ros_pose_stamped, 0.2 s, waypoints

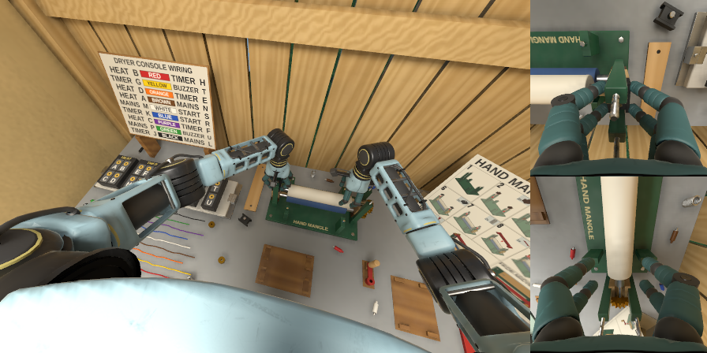R 522 -188 981, 0 0 -100, 100 1 0, 62, tips 19 -39 131, 19 39 131, -19 39 131, -19 -39 131. L 523 68 955, -2 -2 -100, 1 100 -2, 26, tips 18 21 131, 19 -22 131, -19 -21 131, -19 21 131. Base. Camera 121 16 1617, 53 13 -84, 24 -97 0
right_pose: {position: {x: 0.5219, y: -0.1882, z: 0.9807}, orientation: {x: -0.704, y: -0.711, z: 0.000, w: 0.001}}
right_gripper: {position: 0.0616}
right_thumb: {thumb_x: 0.0186, thumb_y: -0.0390, thumb_z: 0.1312}
right_index: {index_x: 0.0186, index_y: 0.0388, index_z: 0.1309}
right_middle: {middle_x: -0.0186, middle_y: 0.0389, middle_z: 0.1310}
right_ring: {ring_x: -0.0186, ring_y: -0.0390, ring_z: 0.1307}
left_pose: {position: {x: 0.5226, y: 0.0682, z: 0.9545}, orientation: {x: -0.006, y: -1.000, z: 0.011, w: 0.011}}
left_gripper: {position: 0.0264}
left_thumb: {thumb_x: 0.0183, thumb_y: 0.0208, thumb_z: 0.1307}
left_index: {index_x: 0.0186, index_y: -0.0218, index_z: 0.1307}
left_middle: {middle_x: -0.0186, middle_y: -0.0213, middle_z: 0.1311}
left_ring: {ring_x: -0.0186, ring_y: 0.0212, ring_z: 0.1307}
base: {forward: 0.0000, left: 0.0000, turn_left: 0.000}

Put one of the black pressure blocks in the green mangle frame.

right_pose: {position: {x: 0.5220, y: -0.1880, z: 0.9807}, orientation: {x: -0.704, y: -0.711, z: 0.001, w: 0.000}}
right_gripper: {position: 0.0620}
right_index: {index_x: 0.0186, index_y: 0.0398, index_z: 0.1309}
right_middle: {middle_x: -0.0186, middle_y: 0.0391, middle_z: 0.1310}
right_ring: {ring_x: -0.0186, ring_y: -0.0395, ring_z: 0.1307}
left_pose: {position: {x: 0.5226, y: 0.0688, z: 0.9517}, orientation: {x: -0.006, y: -1.000, z: 0.010, w: 0.010}}
left_gripper: {position: 0.0119}
left_thumb: {thumb_x: 0.0183, thumb_y: 0.0095, thumb_z: 0.1274}
left_index: {index_x: 0.0186, index_y: -0.0022, index_z: 0.1235}
left_middle: {middle_x: -0.0186, middle_y: -0.0005, middle_z: 0.1231}
left_ring: {ring_x: -0.0186, ring_y: 0.0025, ring_z: 0.1234}
base: {forward: 0.0000, left: 0.0002, turn_left: 0.000}
